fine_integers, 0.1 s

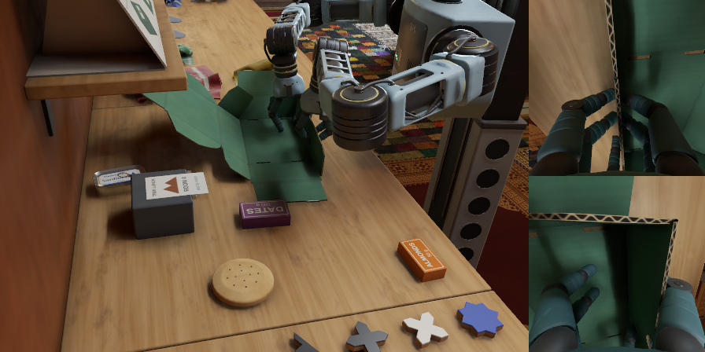R 372 -51 826, -17 4 -98, -98 -4 17, 49, tips 19 -34 132, 19 31 131, -19 33 131, -19 -33 131. L 335 54 837, 11 -10 -99, 99 3 10, 0, tips 19 6 130, 19 -7 130, -19 -4 130, -19 9 131. Base. Camera 487 1124 1396, -3 -85 -53, -100 2 3
37153,-5132,82564,21862,-21173,-2325,4892,1864,-3442,13169,1857,3069,13127,-1857,3282,13135,-1857,-3342,13107,33495,5386,83702,20945,21392,18,0,1884,568,12999,1857,-713,12966,-1857,-418,12957,-1857,862,13071,0,0,0

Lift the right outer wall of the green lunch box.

36992,-6966,82525,21420,-21738,-2475,4696,1864,-3339,13069,1857,2875,13125,-1857,2834,13101,-1857,-3316,13079,33642,3776,83564,21608,20821,32,0,1868,-1195,11995,1857,2000,11200,-1857,1670,11751,-1857,-2288,10912,22,-1,-4
